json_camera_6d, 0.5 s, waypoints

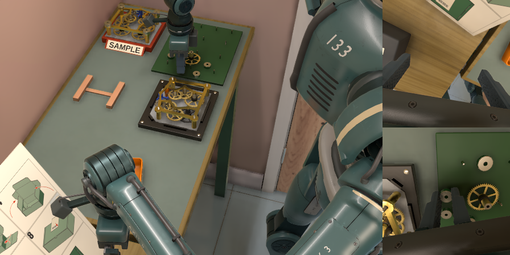R -28 -169 1394, 1 69 73, 6 -72 69, 18. L -124 204 904, -1 68 73, 3 -73 68, 110. Base. Camera 940, 1 -68 -73
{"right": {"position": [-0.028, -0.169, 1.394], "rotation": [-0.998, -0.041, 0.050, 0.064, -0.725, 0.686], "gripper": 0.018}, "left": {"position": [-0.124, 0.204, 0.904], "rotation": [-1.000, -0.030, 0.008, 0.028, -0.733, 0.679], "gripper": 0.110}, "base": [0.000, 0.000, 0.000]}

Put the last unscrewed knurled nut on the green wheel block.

{"right": {"position": [-0.029, -0.163, 1.401], "rotation": [-0.967, -0.179, 0.179, 0.253, -0.704, 0.664], "gripper": 0.000}, "left": {"position": [-0.124, 0.204, 0.903], "rotation": [-1.000, -0.030, 0.008, 0.028, -0.733, 0.679], "gripper": 0.110}, "base": [0.000, 0.000, 0.000]}
